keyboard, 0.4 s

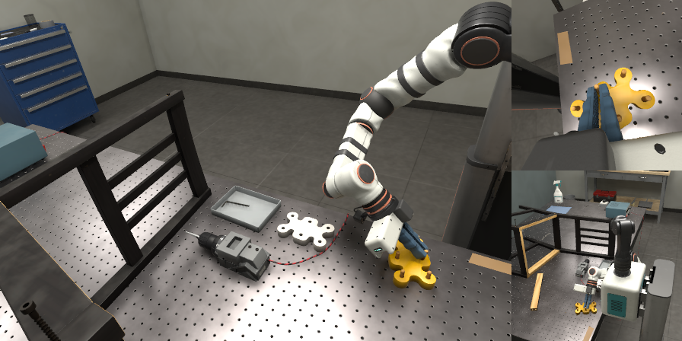R 298 582 504, 61 70 -36, -51 0 -86, 6. Camera 627, -5 56 82, 100 10 0

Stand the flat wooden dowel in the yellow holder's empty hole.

> a4 f5 w2 k4 l7 x6
